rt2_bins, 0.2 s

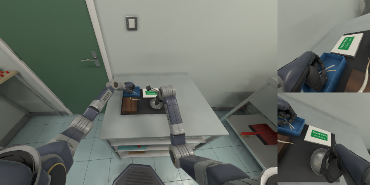R 551 -94 55, -12 18 -98, 96 -24 -16, 0, tips 17 39 106, 19 51 107, 7 44 68, -10 41 60, -22 40 55. L 695 101 24, 14 -26 -95, -84 47 -26, 0, tips 18 -38 106, 19 -52 108, 6 -44 67, -10 -41 60, -21 -40 54. Base. Camera 115 6 615, 69 5 -72, 7 -100 0

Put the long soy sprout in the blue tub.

0 128 128 129 128 127 129 255 128 128 128 128 129 128 128 128 129 128 128 129 128 128 128 128 128 129 128 128 128 255 128 129 128 128 127 129 128 128 128 128 128 129 128 128 128 128 128 128
